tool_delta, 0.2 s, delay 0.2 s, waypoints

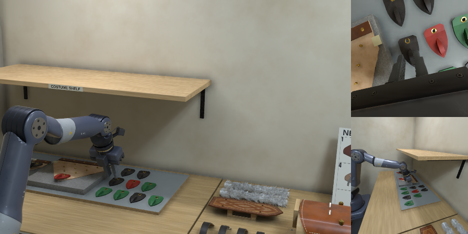R -210 632 1586, 16 91 38, 92 0 -38, 21. Base. Camera 684, 1 25 97, 100 -3 0

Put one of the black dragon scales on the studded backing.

R497501507500499500500 B500500500
